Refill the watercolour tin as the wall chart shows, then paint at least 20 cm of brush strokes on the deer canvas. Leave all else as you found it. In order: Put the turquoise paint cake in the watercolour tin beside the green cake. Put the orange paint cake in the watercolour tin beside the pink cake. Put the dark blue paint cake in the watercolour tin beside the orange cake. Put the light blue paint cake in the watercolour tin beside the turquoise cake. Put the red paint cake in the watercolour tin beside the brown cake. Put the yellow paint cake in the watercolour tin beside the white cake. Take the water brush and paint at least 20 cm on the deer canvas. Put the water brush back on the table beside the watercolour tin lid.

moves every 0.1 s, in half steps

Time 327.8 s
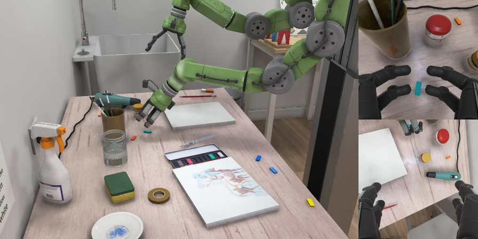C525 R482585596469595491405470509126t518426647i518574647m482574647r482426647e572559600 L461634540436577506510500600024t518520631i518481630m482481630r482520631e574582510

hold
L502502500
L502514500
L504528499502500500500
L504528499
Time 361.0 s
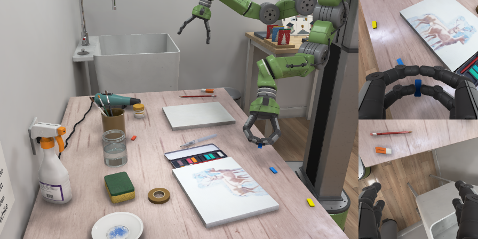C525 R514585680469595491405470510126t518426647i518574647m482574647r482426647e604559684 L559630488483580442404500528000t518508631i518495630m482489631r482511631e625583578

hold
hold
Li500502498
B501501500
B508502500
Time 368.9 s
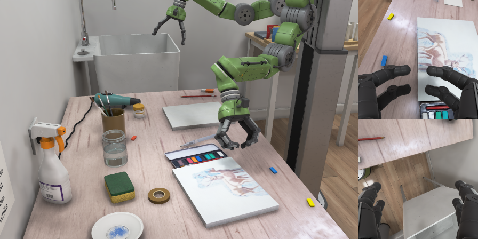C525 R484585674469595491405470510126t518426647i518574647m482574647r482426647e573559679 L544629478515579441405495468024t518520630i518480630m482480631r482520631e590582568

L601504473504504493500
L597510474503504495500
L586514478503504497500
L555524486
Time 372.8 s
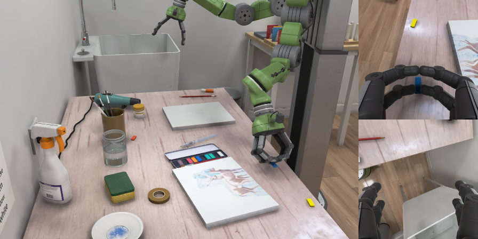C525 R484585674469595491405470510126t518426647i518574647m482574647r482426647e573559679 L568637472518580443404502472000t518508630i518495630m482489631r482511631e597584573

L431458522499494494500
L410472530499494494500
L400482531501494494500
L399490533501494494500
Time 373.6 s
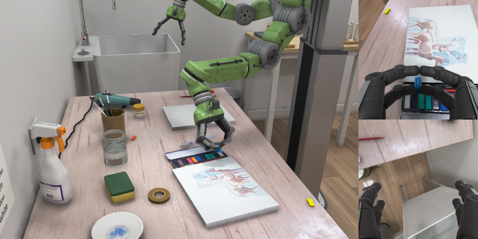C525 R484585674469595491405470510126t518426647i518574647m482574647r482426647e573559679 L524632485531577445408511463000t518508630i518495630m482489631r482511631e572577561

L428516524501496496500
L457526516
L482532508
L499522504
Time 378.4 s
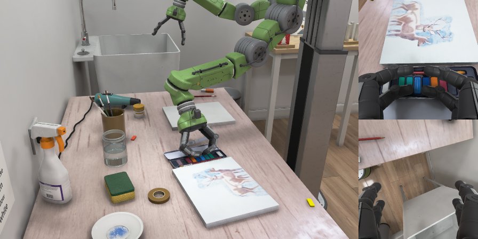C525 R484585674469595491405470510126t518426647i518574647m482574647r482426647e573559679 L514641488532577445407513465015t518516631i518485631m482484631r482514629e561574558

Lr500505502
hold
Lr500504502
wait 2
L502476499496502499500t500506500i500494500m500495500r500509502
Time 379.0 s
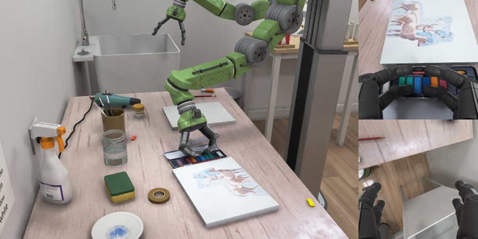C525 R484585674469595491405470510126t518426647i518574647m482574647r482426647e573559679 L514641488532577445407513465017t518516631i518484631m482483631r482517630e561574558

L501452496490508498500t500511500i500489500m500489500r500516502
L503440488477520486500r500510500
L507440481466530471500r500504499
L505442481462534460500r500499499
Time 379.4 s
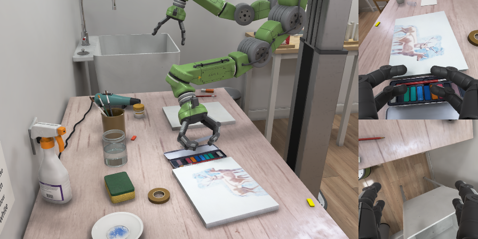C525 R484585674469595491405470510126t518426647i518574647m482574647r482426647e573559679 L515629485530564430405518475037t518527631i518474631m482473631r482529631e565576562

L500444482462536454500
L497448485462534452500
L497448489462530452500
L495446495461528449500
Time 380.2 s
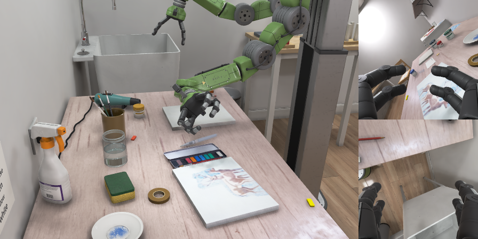C525 R484585674469595491405470510126t518426647i518574647m482574647r482426647e573559679 L511604481515496401434574488039t518527631i518473631m482472631r482528631e571580568

L482448516457518446500
L481448520457516446500
L479450526457512446500
L476454531455510448500
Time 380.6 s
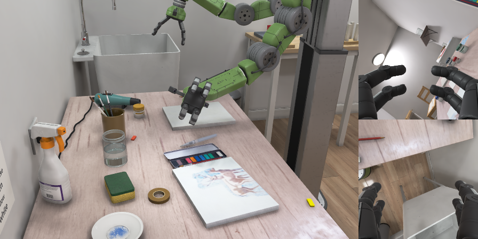C525 R484585674469595491405470510126t518426647i518574647m482574647r482426647e573559679 L506592486495465407465588468039t518527631i518473631m482472631r482528631e575582569

L476458533453508447500
L473460537453506447500
L472464540453504449500
L471470544452504453500
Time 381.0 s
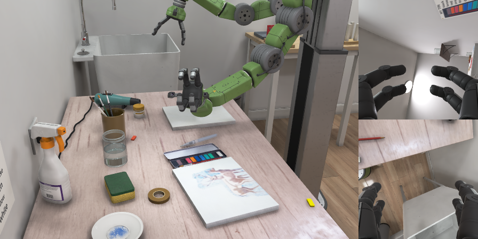C525 R484585674469595491405470510126t518426647i518574647m482574647r482426647e573559679 L499582494472441424497580440039t518527631i518473631m482472631r482528631e579584570

L470474546449502455500
L470480548447498454500
L469486550447498456500
L469490550446498458500
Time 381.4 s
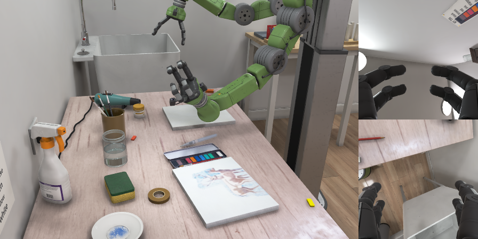C525 R484585674469595491405470510126t518426647i518574647m482574647r482426647e573559679 L491578505450430449520548415039t518527631i518473631m482472631r482528631e582585569

L471496551446496460500
L471502551443494462500
L473506551443494464500
L474510547442494466500
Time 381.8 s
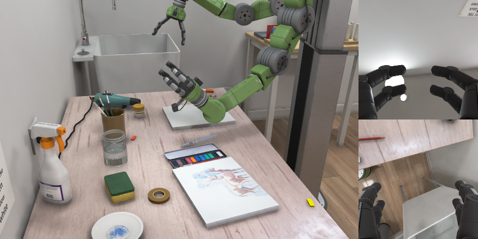C525 R484585674469595491405470510126t518426647i518574647m482574647r482426647e573559679 L484578517431432475532502405039t518527631i518473631m482472631r482528631e585585569

L475516545442494467500
L477520546440496469500
L479524544440496469500
L480528540439496471500
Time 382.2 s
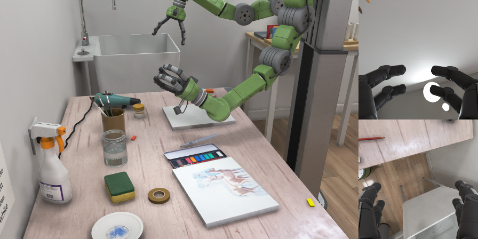C525 R484585674469595491405470510126t518426647i518574647m482574647r482426647e573559679 L477584528416446500531453417039t518527631i518473631m482472631r482528631e587586569

L483530537436496474500
L486532534436496476500
L487536530438498477500
L488538526438500477500
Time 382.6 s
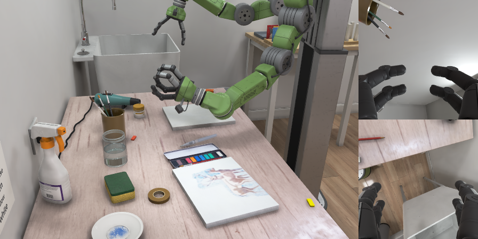C525 R484585674469595491405470510126t518426647i518574647m482574647r482426647e573559679 L473592536407467518520416450039t518527631i518473631m482472631r482528631e588586569

L490540524435500478500
L493540521435500480500
L496540517434502482500
L497540514434504482500
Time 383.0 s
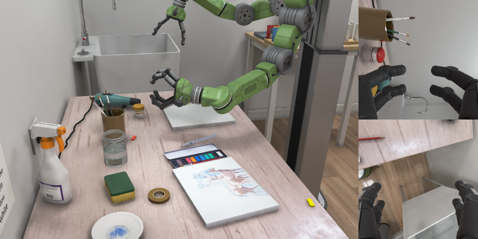C525 R484585674469595491405470510126t518426647i518574647m482574647r482426647e573559679 L471602540404494528506400497039t518527631i518473631m482472631r482528631e589585569

L498540510436506483500
L498540508436508483500
L497540503434508484500
L498540500434510484500
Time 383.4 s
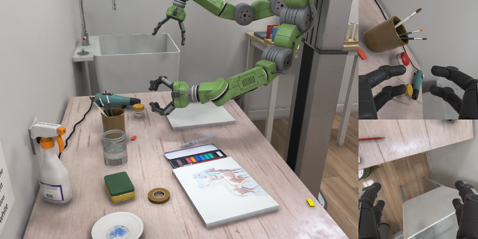C525 R484585674469595491405470510126t518426647i518574647m482574647r482426647e573559679 L470612542407520529495411545039t518527631i518473631m482472631r482528631e589585570

L497536495436512484500
L492534490436512484500
L489534487436514484500
L485532484438516485500
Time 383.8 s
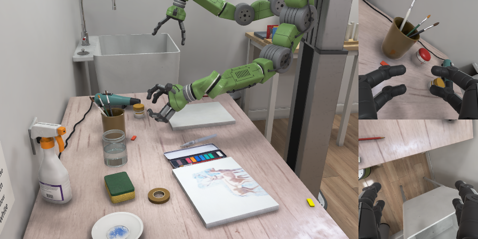C525 R484585674469595491405470510126t518426647i518574647m482574647r482426647e573559679 L469621539413544522493444583039t518527631i518473631m482472631r482528631e586583569

L480528479437518487500
L472526473436520484500
L460526470440520483500
L444522468456516487500
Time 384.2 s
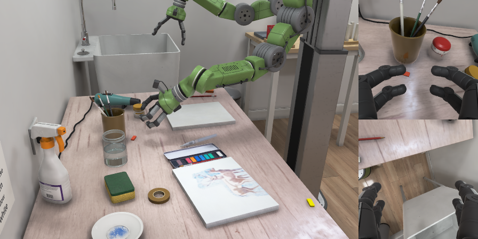C525 R484585674469595491405470510126t518426647i518574647m482574647r482426647e573559679 L462628533421561509503488599039t518527631i518473631m482472631r482528631e578581566

L433522469474510490500
L447524479
L470522489
L491514496500500500500
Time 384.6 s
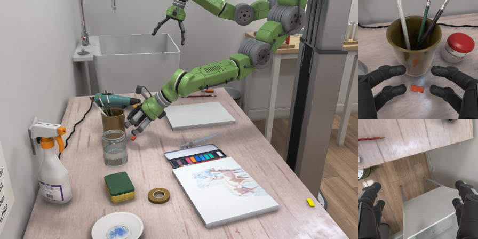C525 R483585674469595491405470510126t518426647i518574647m482574647r482426647e573559679 L450634528425566506508500600039t518527631i518473631m482472631r482528631e565576560

hold
hold
hold
L501514502500502500500
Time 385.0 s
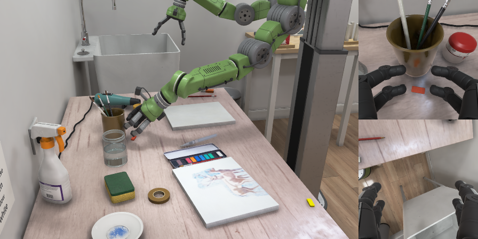C525 R484585674469595491405470510126t518426647i518574647m482574647r482426647e573559679 L450634528425565506508500600039t518527631i518473631m482472631r482528631e564576560

L501530502500504500500
L501530502
L502524500
L504512501
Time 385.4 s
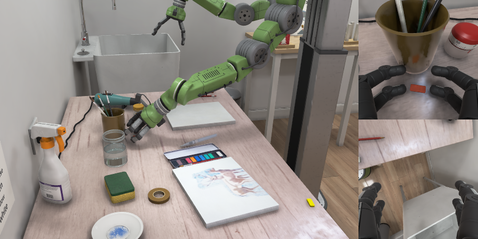C525 R484585674469595491405470510126t518426647i518574647m482574647r482426647e573559679 L450641528425566507510500600039t518527631i518473631m482472631r482528631e562576558

L504502501
hold
hold
Lt500496500i500503500m500503500r500497500
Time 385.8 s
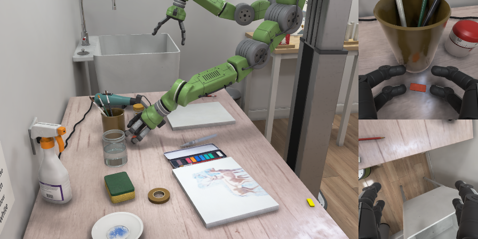C525 R484585674469595491405470510126t518426647i518574647m482574647r482426647e573559679 L450642528425565507510500600039t518527631i518473631m482472631r482528631e562576558

Lt500494500i500505500m500505500r500495500
Li500505500m500505500r500495500
Li500505500m500505500r500495500
Li500505500m500505500r500495500
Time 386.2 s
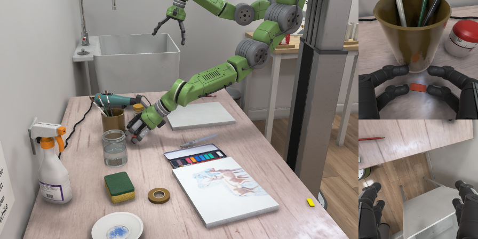C525 R484585674469595491405470510126t518426647i518574647m482574647r482426647e573559679 L450642528425565507510500600027t518522631i518479631m482478631r482522631e562576558

Lt500499500i500505500m500505500r500495500
Lt500498500i500505500m500505500r500495500
Lt500497500i500505500m500502500r500498500
Lt500496500i500505500m500500499r500500499
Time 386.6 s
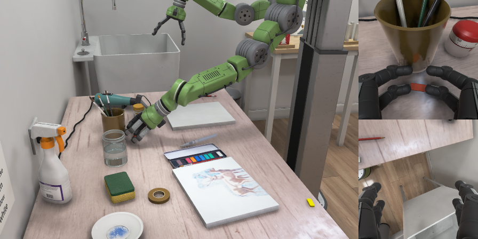C525 R484585674469595491405470510126t518426647i518574647m482574647r482426647e573559679 L451642528425565507510500600019t518519631i518484631m482481631r482520631e562576558

Lt500496500i500505500m500500499
Lt500496500i500505500
Lt500496500i500505500
Lt500496500i500505500
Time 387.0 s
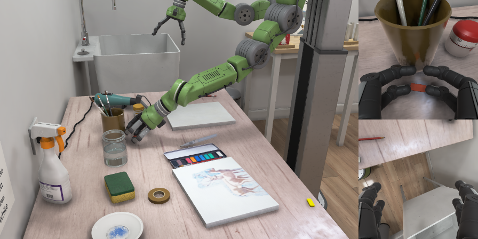C525 R484585674469595491405470510126t518426647i518574647m482574647r482426647e573559679 L450642528425566507510500600009t518514631i518490631m482480631r482520630e562576558

Li500505500
Lt500497500i500499500
Lt500497500
Lt500497499
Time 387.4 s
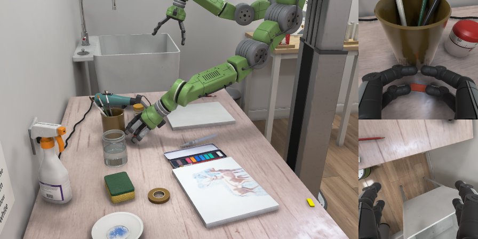C525 R484585674469595491405470510126t518426647i518574647m482574647r482426647e573559679 L450642528425566507510500600004t518511631i518491631m482480631r482520630e562576558

Lt500497499
Lt500497500
Lt500497500
hold
Lt500497500
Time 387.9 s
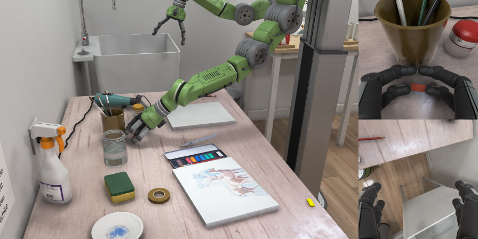C525 R484585674469595491405470510126t518426647i518574647m482574647r482426647e573559679 L450642528425566507510500600000t518506631i518490631m482480631r482520630e562576558

Lt500502499i500502499m500502499r500498499
Lt500500498i500505497m500505498r500495498
Lt500498498i500508496m500508497r500492497
Lt500497498i500507496m500509496r500491496
hold
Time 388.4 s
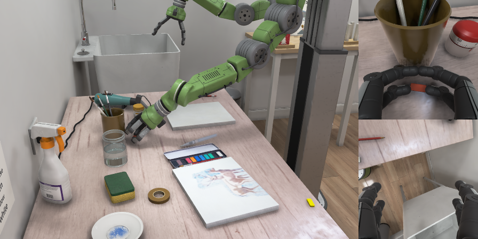C525 R484585674469595491405470510126t518426647i518574647m482574647r482426647e573559679 L450642528425565507510500600000t518506629i518494629m482481631r482520630e562576558

Lt500501501i500500501m500503499r500497499
hold
Lt500501500
hold
Lt500498498i500503497m500506497r500494497
Lt500496498i500505496m500509496r500491496
Lt500496498
Lt500500501i500499501m500503499r500497499
Lt500501501i500499501
hold
Lt500499499i500502499m500504498r500495498
Lt500497498i500505497m500508497r500492497
Lt500496498i500506497m500509496r500491496
Lt500499499i500503498m500506497r500494497
Lt500501500i500499500m500503498r500497498
hold
Lm500503499
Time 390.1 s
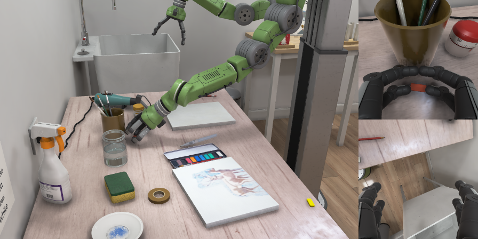C525 R484585674469595491405470510126t518426647i518574647m482574647r482426647e573559679 L450642528425566507510500600000t518507629i518493629m482481630r482520630e562576558

Lt500499499i500501499m500504498r500495498
Lt500497499i500505498m500508497r500492497
Lt500496498i500506497m500509496r500491496
hold
Lt500501501i500499501m500503499r500497499
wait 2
Lt500499499i500501499m500504498r500495498
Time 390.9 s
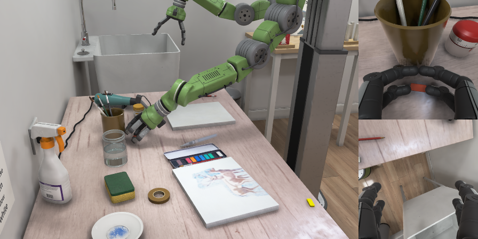C525 R484585674469595491405470510126t518426647i518574647m482574647r482426647e573559679 L450642528425565507510500600000t518507629i518494629m482481630r482520631e562576558

Lt500497498i500505497m500508497r500492497
Lt500496497m500509496r500491496
Li500505497
Lt500500501i500499501m500503499r500497499
Lt500501501
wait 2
Lt500498498i500503498m500506497r500494497
Lt500496497i500506496m500509496r500491496
hold
Lt500500501i500499500m500503498r500496498
Lt500501501m500503499r500497499
hold
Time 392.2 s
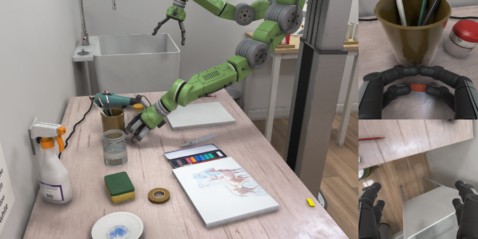C525 R484585674469595491405470510126t518426647i518574647m482574647r482426647e573559679 L450642528425566507510500600000t518507630i518493629m482481630r482520631e562576558

Lt500500499i500501499m500504498r500496498
Lt500497498i500504498m500507497r500493497
Lt500496498i500506497m500509496r500491496
hold
Lt500500501i500500501m500504498r500496498
Li500499501m500503499r500497499
Lt500501500
hold
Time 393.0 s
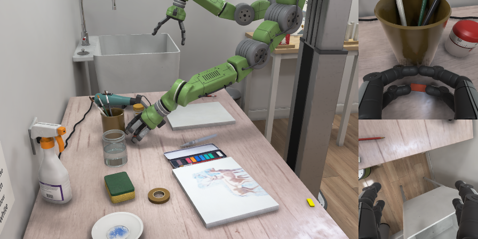C525 R484585674469595491405470510126t518426647i518574647m482574647r482426647e573559679 L450642528425566507510500600000t518507630i518493629m482481630r482520631e562576558

Lt500499498i500503498m500505497r500494497
Lt500496498i500506497m500508496r500491496
Lt500496498m500509496
Lt500499500i500501500m500504499r500496498
Lt500501500i500499500m500503499
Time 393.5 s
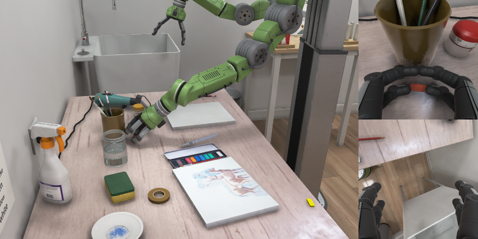C525 R484585674469595491405470510126t518426647i518574647m482574647r482426647e573559679 L450642528425566507510500600000t518507630i518494629m482481630r482520631e562576558

Li500499500
Lr500497499
Lt500498499i500502499m500505498r500494498
Lt500496498i500505497m500509496r500491496
hold
Lt500498499i500504499m500507497r500493497
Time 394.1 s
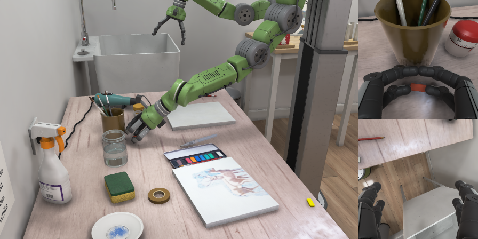C525 R484585674469595491405470510126t518426647i518574647m482574647r482426647e573559679 L450642528425566507510500600000t518507629i518494629m482481631r482520631e562576558

Lt500501501i500499501m500503499r500497499
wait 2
Lt500499499i500501499m500504498r500496498
Lt500497498i500504498m500507497r500493497
Lt500496498i500506497m500509496r500491496
Lt500497499i500504498m500507497r500492497
Lt500501500i500499500m500503498r500497498
Lm500503499
hold
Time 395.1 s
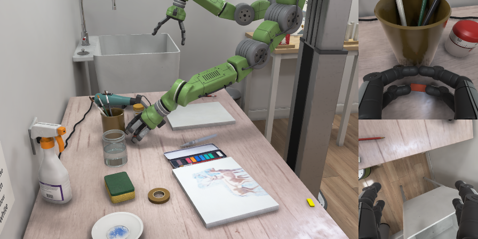C525 R484585674469595491405470510126t518426647i518574647m482574647r482426647e573559679 L450642528425566507510500600000t518507630i518493629m482481630r482520631e562576558

Lt500499499i500502499m500505498r500495498
Lt500497498i500505497m500508496r500492496
Lt500496498i500506497m500509496r500491496
hold
Lt500500501i500499501m500503499r500497499
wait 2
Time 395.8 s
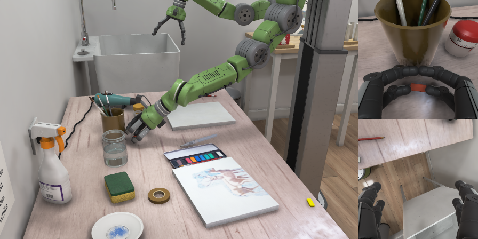C525 R484585674469595491405470510126t518426647i518574647m482574647r482426647e573559679 L450642528425566507510500600000t518507630i518493629m482481630r482520631e562576558

hold
Lt500498498i500503498m500506497r500493497
Lt500497497i500506497m500509496r500491496
hold
Lt500499500i500502500m500505498r500494498
Lt500501501i500499501m500503499r500497499
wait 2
Lt500498499i500502499m500505498r500495498
Lt500496498i500505497m500508497r500492497
Lt500496497i500505496m500509496r500491496
Lt500499499i500502499m500505498r500494498
Lt500501500i500499500m500503498r500497498
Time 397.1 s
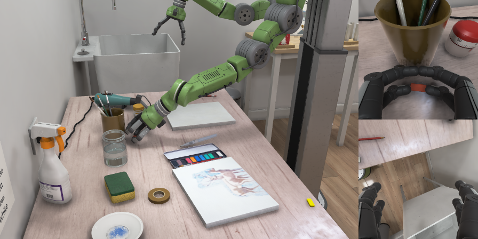C525 R484585674469595491405470510126t518426647i518574647m482574647r482426647e573559679 L450642528425566507510500600000t518506629i518494628m482481631r482520631e562576558

Lm500503499
hold
Lt500499499i500501499m500504498r500495498
Lt500497499i500505498m500508497r500492497
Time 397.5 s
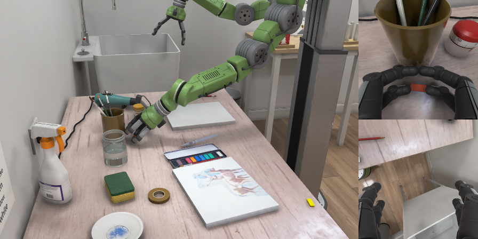C525 R484585674469595491405470510126t518426647i518574647m482574647r482426647e573559679 L450642528425566507510500600000t518507629i518493629m482481630r482520630e562576558

L510488500t500496498i500506497m500509496r500491496
L524474502t500497499i500504498m500508497r500492497
L547474501t500501501i500499501m500503499r500497499
L565486503
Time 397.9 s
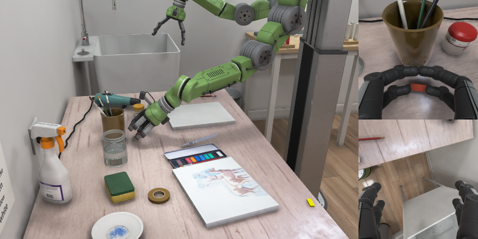C525 R483585674469595491405470510126t518426647i518574647m482574647r482426647e573559679 L456638528425566507509500600000t518507629i518494629m482481631r482520631e568578561

L565498505
L550504504t500499499i500500499r500496498
L531512501t500497498i500504498m500507497r500493497
L514522501t500496497i500506497m500509496r500491496
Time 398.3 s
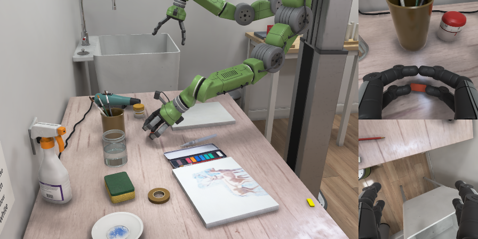C525 R484585674469595491405470510126t518426647i518574647m482574647r482426647e573559679 L467639529425565507510500600000t518507630i518493629m482481631r482520631e578582565

L504518499t500497498i500505497m500508496r500492496
Lt500501500i500499500m500503498r500497498
Lr500497499
Lm500503499
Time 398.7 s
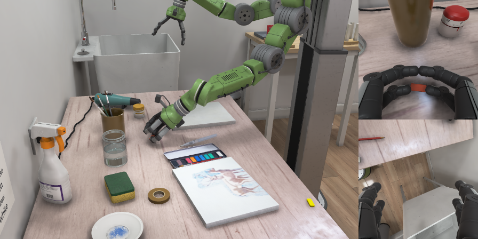C525 R484585674469595491405470510126t518426647i518574647m482574647r482426647e573559679 L467642529425565507510500600000t518507629i518493629m482481630r482520630e578582564

Lt500499500i500501500m500504499r500496499
Lt500497499i500504498m500507497r500493497
L501498502t500496498i500506497m500509496r500491496
Lt500497499i500504498m500507497r500492497
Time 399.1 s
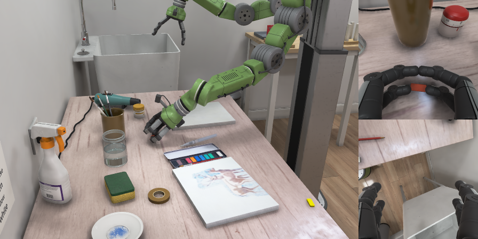C525 R484585674469595491405470510126t518426647i518574647m482574647r482426647e573559679 L467642529425566507510500600000t518506629i518494629m482481631r482520631e578582564

Lt500500499i500501499m500505497r500494497
L502498500t500508501i500493501m500501499r500499499
Lt500517503i500483502m500494500r500505500
Lt500519502i500480502m500492500r500507500
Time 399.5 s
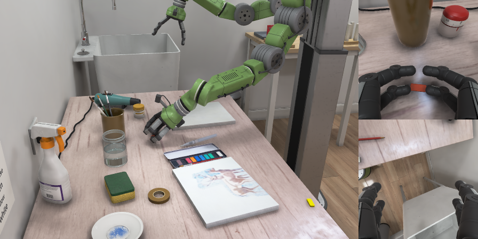C525 R484585674469595491405470510126t518426647i518574647m482574647r482426647e573559679 L467642529425566507510500600017t518518631i518484630m482479630r482522630e578582564

Lm500492500r500507500
hold
Lt500502499m500498500
hold
hold
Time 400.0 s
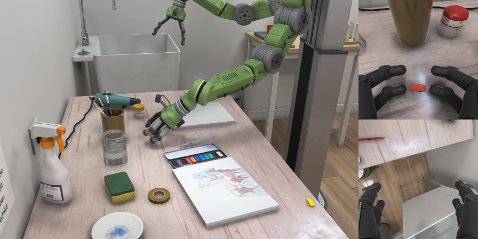C525 R484585674469595491405470510126t518426647i518574647m482574647r482426647e573559679 L467642529425566507510500600038t518527631i518473631m482473630r482527630e578582564

hold
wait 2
L501474504503498503500t500493500i500505500m500505500r500495500
L498452508511496507500
L490446516530490513500i500505500r500495500
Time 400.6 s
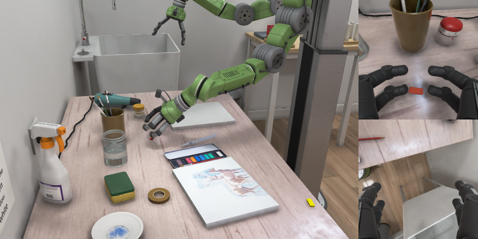C525 R484585674469595491405470510126t518426647i518574647m482574647r482426647e573559679 L466635530422562509507494600029t518521631i518477631m482476630r482524630e579582565

L486450525549484518500i500504500m500504500r500496500
L483454529559484518500
L485458529564484517500t500503500m500501500
L486458525566486516500t500500499i500505498m500505498r500495498
